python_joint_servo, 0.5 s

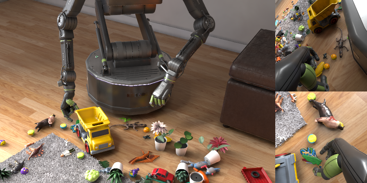R joints -21 23 -16 53 4 -3 143, 205 -349 40, 63 48 -61, -10 -73 -68, 28, tips 16 17 124, 16 76 126, 6 44 73, -10 40 64, -22 40 58. L joints 26 28 -71 78 46 -40 -18, 351 85 163, -8 16 -98, -42 89 18, 30, tips 16 -16 107, 16 -78 108, 6 -44 74, -10 -40 66, -21 -39 60. Torso joints 9. Camera 1688 -386 1119, -82 21 -53, 23 97 3
right.servo_j([-0.364, 0.410, -0.287, 0.930, 0.076, -0.059, 2.499])
right.gripper.move(0.028)
right.move_thumb(0.016, 0.017, 0.124)
right.move_index(0.016, 0.076, 0.126)
right.move_middle(0.006, 0.044, 0.073)
right.move_ring(-0.010, 0.040, 0.064)
right.move_little(-0.022, 0.040, 0.058)
left.servo_j([0.449, 0.493, -1.246, 1.369, 0.807, -0.692, -0.310])
left.gripper.move(0.030)
left.move_thumb(0.016, -0.016, 0.107)
left.move_index(0.016, -0.078, 0.108)
left.move_middle(0.006, -0.044, 0.074)
left.move_ring(-0.010, -0.040, 0.066)
left.move_little(-0.021, -0.039, 0.060)
torso.move(0.009)

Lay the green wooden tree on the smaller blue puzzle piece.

right.servo_j([-0.521, 0.467, -0.221, 1.189, 0.094, -0.166, 2.498])
right.move_thumb(0.015, 0.017, 0.124)
right.move_middle(0.006, 0.044, 0.074)
right.move_ring(-0.010, 0.040, 0.066)
right.move_little(-0.022, 0.040, 0.059)
left.move_middle(0.006, -0.043, 0.074)
left.move_ring(-0.010, -0.041, 0.065)
